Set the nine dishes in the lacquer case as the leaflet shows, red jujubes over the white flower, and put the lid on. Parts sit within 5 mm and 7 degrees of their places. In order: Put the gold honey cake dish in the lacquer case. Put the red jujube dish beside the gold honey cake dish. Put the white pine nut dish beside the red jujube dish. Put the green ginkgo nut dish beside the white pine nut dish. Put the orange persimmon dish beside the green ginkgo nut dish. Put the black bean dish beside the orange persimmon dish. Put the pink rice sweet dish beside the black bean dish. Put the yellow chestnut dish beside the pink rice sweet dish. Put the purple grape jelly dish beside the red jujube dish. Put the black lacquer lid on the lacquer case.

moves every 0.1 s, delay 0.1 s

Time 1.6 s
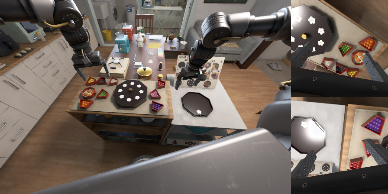C552 R558605350500600500403500475110e611520326 L433589351500600500403500476110e402509298 E486552

hold
R500497500 L500497500
R500490500e500491500 L500490500e500491500
R500482500e500482500 L500482500e500482500
R500479499e500477501 L500478499e499478500
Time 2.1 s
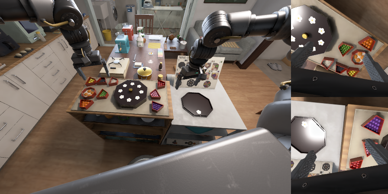C552 R558605350500600500403500476110e611521325 L433589351500600500403500476110e403509297 E486552

R500483499e500482501 L500483499e499482500
R500490500e499490501 L500490500
hold
hold
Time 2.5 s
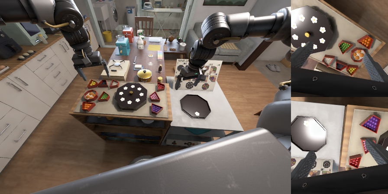C552 R558606350500600500403500476110e611520326 L433590351500600500403500476110e402509298 E486552

R500500500 L500500500
hold
hold
B500500499
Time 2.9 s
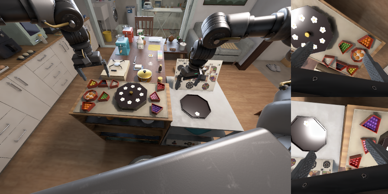C552 R558606350500600500403500476110e611520326 L433590351500600500403500476110e402509298 E486552

B500500495
B500500487
L500500500 B500500478
B500500470
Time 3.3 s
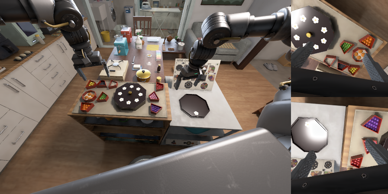C552 R558606350500600500403500476110e611520327 L433590351500600500403500476110e402509297 E486552

R502500499 L502499500 B500500463
B500500456
L501500500 B500500449
L501500500 B500500444
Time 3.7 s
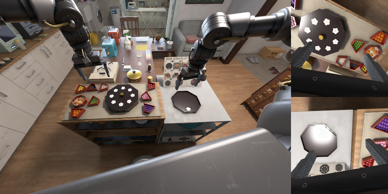C552 R558606350500600500403500476110e610520328 L433589351500600500403500476110e401509296 E486552

R501499499 B500500437
B500500432
B500500427
R501500500 B500500422
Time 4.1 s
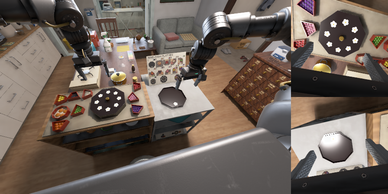C552 R558605350500600500403500476110e609520328 L433590351500600500403500476110e401509295 E486552

L501500500 B500500419
B500500415
R501500499 B500500415
L500499499 B500500411
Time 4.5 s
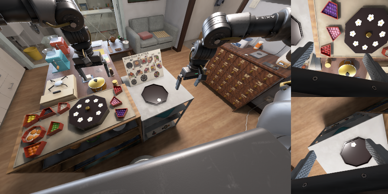C552 R558606350500600500403500476110e608520329 L434590351500600500403500476110e400509295 E486552

B500500412
B500500410
B500500412
B500500413
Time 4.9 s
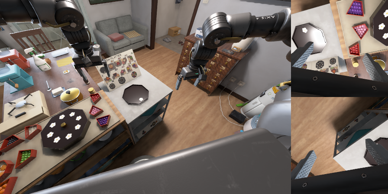C552 R558606350500600500403500476110e608520329 L434590351500600500403500476110e400509295 E486552

B500500417
B500500419
B500500422
B500500427
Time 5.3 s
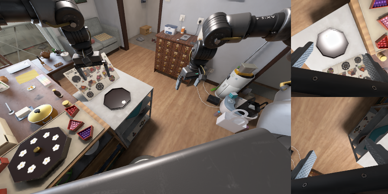C552 R558606350500600500403500476110e609520328 L434590351500600500403500476110e401509295 E486552

B500500431
B500500436
R499500500 L499500499 B500500443
B500500449
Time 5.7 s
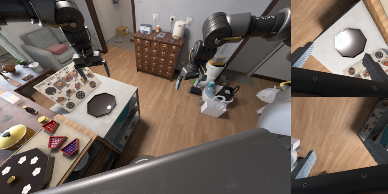C552 R558606350500600500403500476110e609520328 L433589351500600500403500476110e401509296 E486552

R498499500 B500500456
B500500463
B500500471
L499500499 B500500479
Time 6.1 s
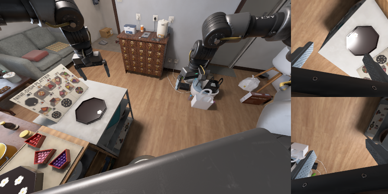C552 R558606350500600500403500476110e610520327 L433590351500600500403500476110e402509297 E486552

L498500499 B500500487
R498500500 B501500494
B507500499
B519500500
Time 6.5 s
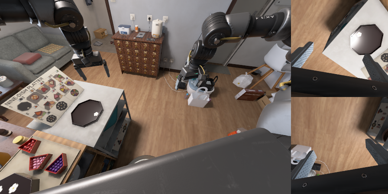C552 R558606350500600500403500476110e611520326 L433589351500600500403500476110e402509298 E486552

B533500501
B546500500
B555500501
B561500500
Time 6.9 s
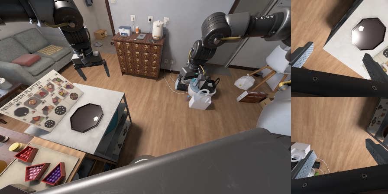C552 R558605350500600500403500476110e612520324 L433589351500600500403500476110e403509296 E486552

B563500500
B562500500
B557500500
B548500500
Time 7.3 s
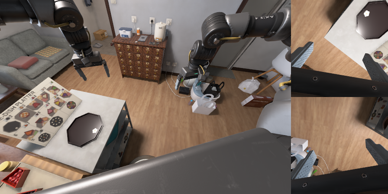C552 R558606350500600500403500476110e611520326 L433590351500600500403500476110e402509298 E486552

B537500500
B524500500
B510500501
B502500510
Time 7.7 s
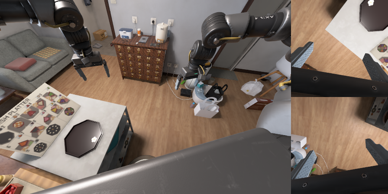C552 R558606349500600499403500476110e612520324 L433590350500600499403500476110e403509296 E486552

B499500526
R498499498 L498499498 B500500544
R496500502 L495502501 B500500557
R495500503 B500500567
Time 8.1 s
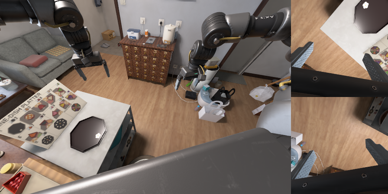C552 R557606350500600500403500476110e612520324 L433589351500600500403500476110e403509301 E486552

L497501500 B500500572
R499499498 B500500571
B500500563
B500500552
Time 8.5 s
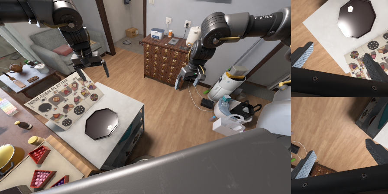C552 R557606350500600500403500476110e614520324 L433590351500600500403500476110e404509300 E486552

B500500538
R503501501 L503500502 B500500521
hold
R503499499 L503499500
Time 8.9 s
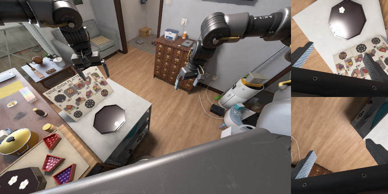C552 R558606350500600500403500476110e612520326 L433590351500600500403500476110e403509298 E486552

hold
hold
R499500500
hold
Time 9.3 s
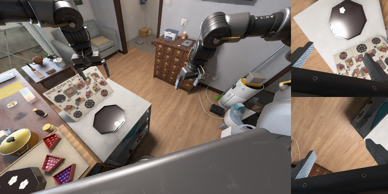C552 R558605350500600500403500476110e611520326 L433589351500600500403500476110e402509298 E486552

hold
hold
L499500499500500500460
L489501499500500500460e495497496
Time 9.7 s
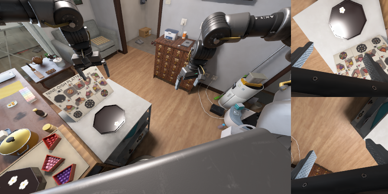C552 R558606350500600500403500476110e611520326 L433590351500600500403500476110e402509298 E486552

L477503498500500500460e487497493
L461509495500500500460e475502490
L449515492500500500460e465508487
L441521489500499500460e461512484
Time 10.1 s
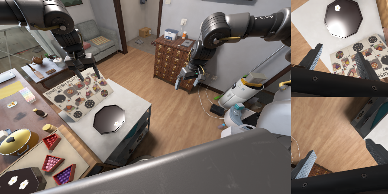C552 R558606350500600500403500476110e611520326 L422592350500600500403500476066e397509295 E486552

L439522487500499500466e460513481
L440523484500498500500e461513479
L440522481
L441522478500498501500
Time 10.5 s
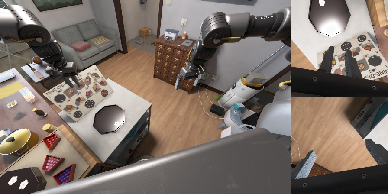C552 R558606350500600500403500476110e611520326 L398601344500600500404500474024e381514288 E486552

L442521476500497501500
L444521473500497500500e467512471
L444521470500497500500e467515469
L445520468500497500500
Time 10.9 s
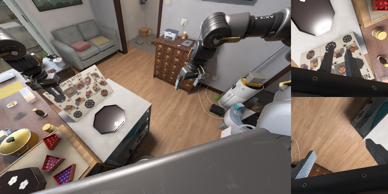C552 R558606350500600500403500476110e611520326 L377609335500600500404500471024e367519277 E486552

L447520466500497500500
L448519463500497501500e471521463
L449518460500497501500
L451517459500497500500
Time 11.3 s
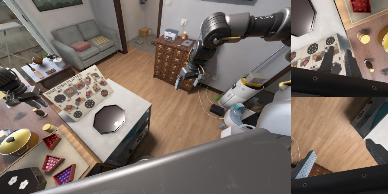C552 R558606350500600500403500476110e611520326 L355617321500600500406500467024e354527263 E486552

L453517456500497500500
L455517453500497500500
L457516452500497501500
L459515450500497501500
